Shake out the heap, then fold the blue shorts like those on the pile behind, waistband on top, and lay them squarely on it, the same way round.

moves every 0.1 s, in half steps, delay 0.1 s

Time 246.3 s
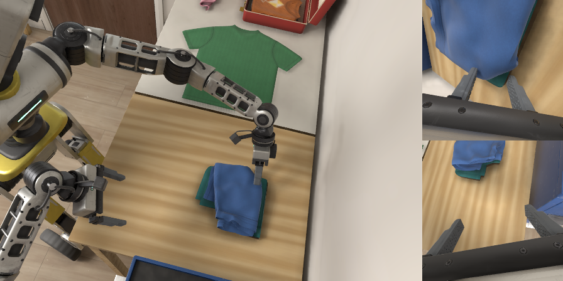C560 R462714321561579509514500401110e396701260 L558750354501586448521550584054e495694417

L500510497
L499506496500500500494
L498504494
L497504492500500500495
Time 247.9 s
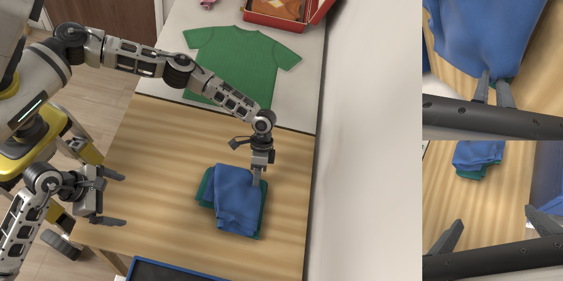C560 R462714321561579509514500401110e396701260 L558752351502586448521550584014e495695414

L499500496
L499502496
hold
hold
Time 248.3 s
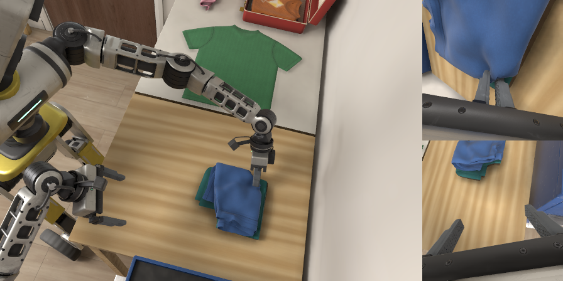C560 R462714321561579509514500401110e396701260 L557752350502586448521550584011e495695414

hold
hold
L499502498500500500497
hold
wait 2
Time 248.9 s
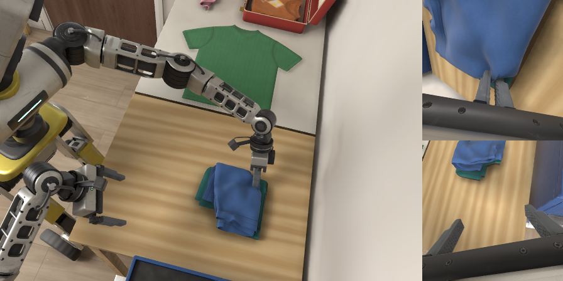C560 R462714321561579509514500401110e396701260 L557752350502586448521550584009e495695414

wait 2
L503492500503500500500
L504484502507500500500
L504480502508500497500
L504478502508500497500
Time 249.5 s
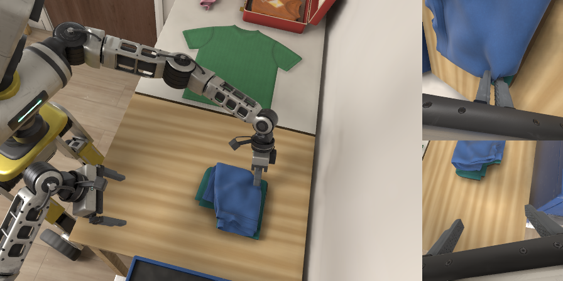C560 R462714321561579509514500401110e396701260 L558749350502587452522547586009e495693413

L506478501505500496500
L506480498505500494500
L507480500507500493500
L507478500506500491500
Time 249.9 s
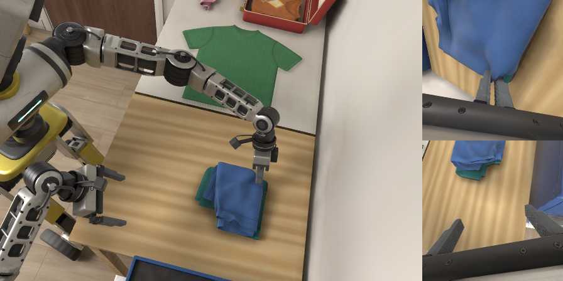C560 R462714321561579509514500401110e396701260 L559745350506589456523542588009e495690413

L506478501506500491500
L506482501505500494500
L504488499
L502496499502500499500
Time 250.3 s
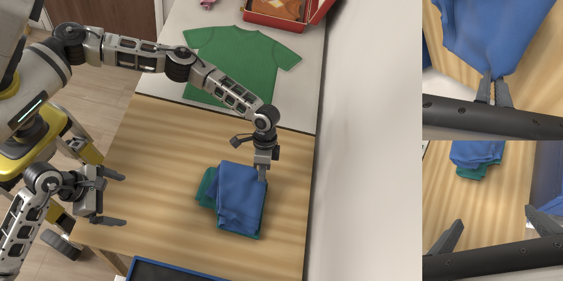C560 R462714321561579509514500401110e396701260 L560741350510591459525538589009e496688414

hold
hold
R529510523494498495495
R560522548487496489500
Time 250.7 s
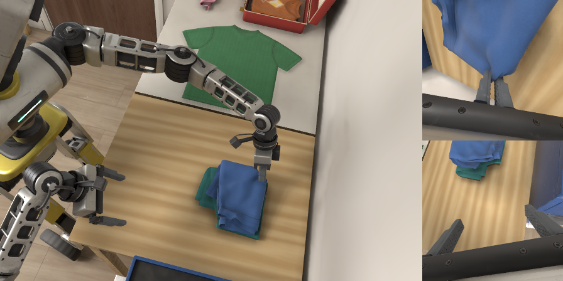C560 R465715323562578508514498401106e399702261 L560741350511591459525537589009e496688414

R572526559485494489495
R571526557483494487500
R570524556485494486495
R570524556485494486500
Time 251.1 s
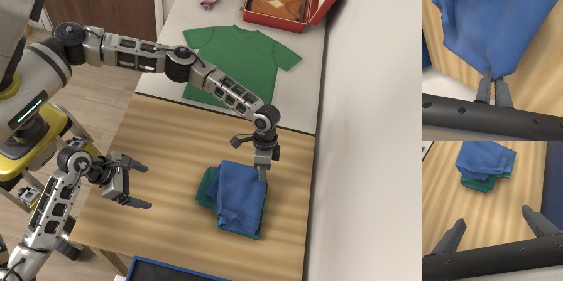C560 R480721335568573501518485403096e414704273 L560741350511591459525537589009e496688414

R571524557485494486495
R568526557483494487500
R564530550480490490495e542494551
R559534544476484490500e536490546
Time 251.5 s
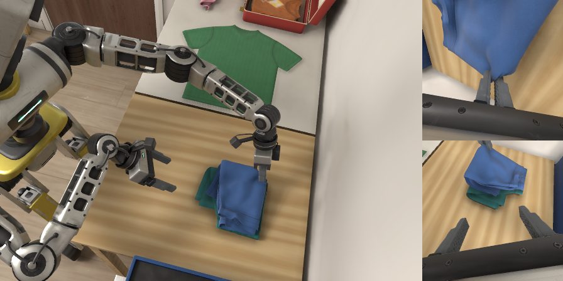C560 R495727347574567496521471407086e424704285 L560741350510591459525537589009e496688414

R558536542473482490495e531492547
R556536543471482491500
R555536542473482493496
R557536541473482493500
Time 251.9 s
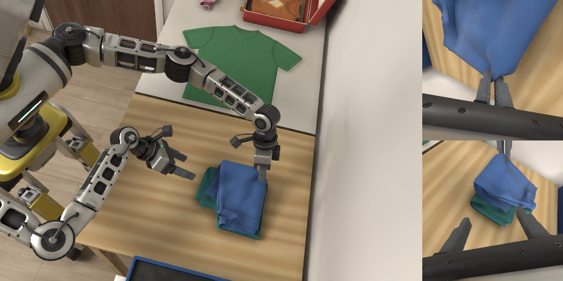C560 R507735356579561493530451418077e431703296 L560741350510591459525537589009e496688414

R558536542473482493495
R553534538474484494500
R532522524484490495500
hold
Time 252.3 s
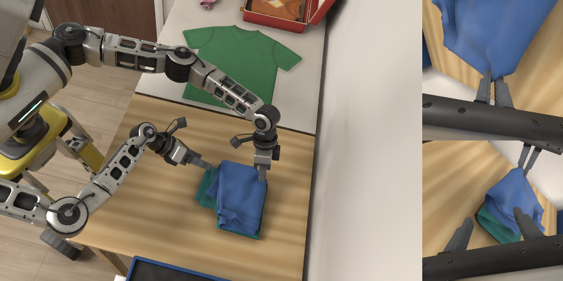C560 R518741364582556491536437431072e435703308 L560741350510591459525537589009e496688414

hold
R500500500
R503502500
R514504499
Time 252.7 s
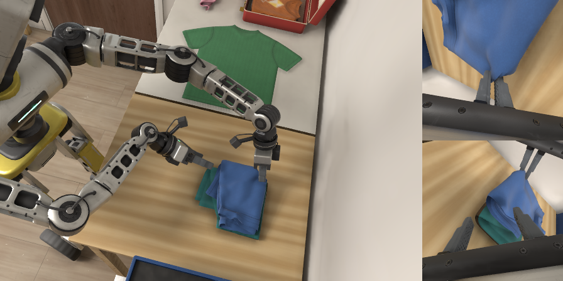C560 R518742364583556491536436431072e434703308 L560741350510591459525537589009e496688414

R529508499500500500497
R536510499
R536510499
R535510497
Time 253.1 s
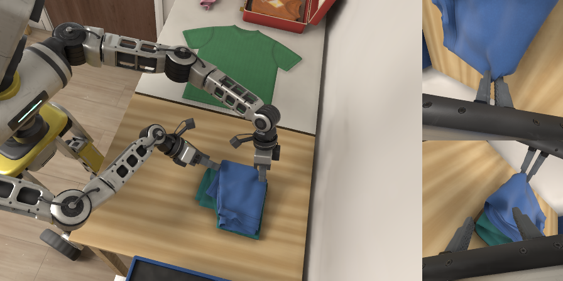C560 R525744363583556491536436431069e435703312 L560741350510591459525537589009e496688414

R535510497
R532508497e506490523
R530506493500500500497e504490519
R527506490
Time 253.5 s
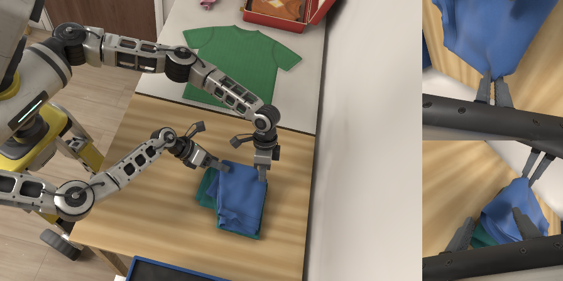C560 R532746362583556491535436431066e436702317 L560741350510591459525537589009e496688414

R524510492
R525508494
R521506495e496514522
R512504496e495518514
